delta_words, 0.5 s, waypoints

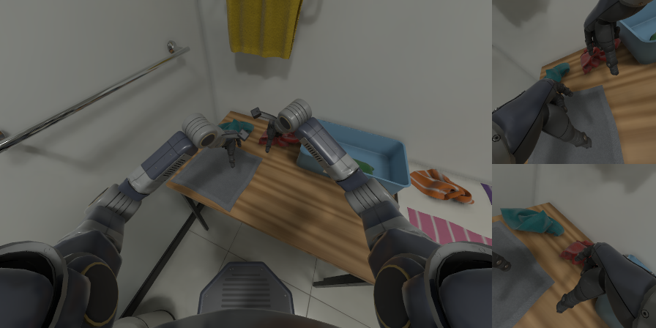R 91 473 491, -19 98 0, 11 2 99, 61, tips 15 -6 125, 15 96 126, 6 43 74, -10 40 66, -22 39 59. L -38 475 418, 19 98 -4, -22 0 -98, 62, tips 15 6 125, 15 -99 125, 6 -43 74, -10 -40 66, -21 -39 60. Base. Head 0 52. Camera 617, 0 79 61, 100 0 0

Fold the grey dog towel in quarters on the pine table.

R left 17 down 23 near 4 tipaway 2 cw 10 tipright 5 close 9t500508500i500495499m500501500r500500500l501500500 L left 11 down 21 near 59 tipaway 3 cw 9 tipleft 4 close 9t500492499i500505500r500499500l500500500 B500500500
